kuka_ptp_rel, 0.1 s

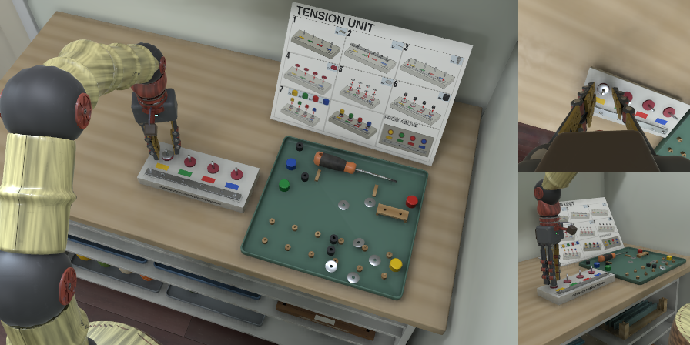R joints -29 15 31 86 0 47 -12, 544 289 65, 0 0 -100, 65 -76 0, 35. Torso joints 141. Camera 35 -401 1153, 44 35 -83, 60 -80 -3

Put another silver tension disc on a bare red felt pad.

PTP_REL {A1 1.37, A2 -0.66, A3 -0.33, A4 0.23, A5 0.03, A6 0.78, A7 -1.38}
GRIP(35.2)
